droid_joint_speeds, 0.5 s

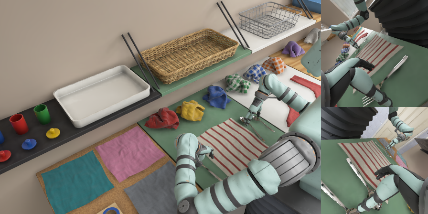R joints 14 25 2 107 107 -124 -23, 387 -233 47, 0 0 -100, 6 100 0, 81, tips 14 -8 104, 17 88 104, 3 82 106. L joints 33 49 -40 108 104 -80 -29, 388 145 48, 0 0 -100, 9 100 0, 81, tips 13 11 103, 17 -88 104, 3 -90 105. Torso joints 236. Base. Camera -76 790 1028, 57 -51 -65, -69 -73 -4

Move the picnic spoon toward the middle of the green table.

[-0.01, -0.01, 0.00, 0.00, -0.01, 0.01, 0.01, 0.24, -0.002, 0.025, 0.002, 0.000, -0.033, 0.002, 0.000, -0.025, -0.002, 0.00, 0.00, 0.00, 0.00, 0.00, 0.00, 0.00, 0.23, 0.000, -0.032, 0.002, 0.000, 0.026, 0.001, 0.000, 0.025, 0.000, 0.000, 0.000, 0.000, 0.000]
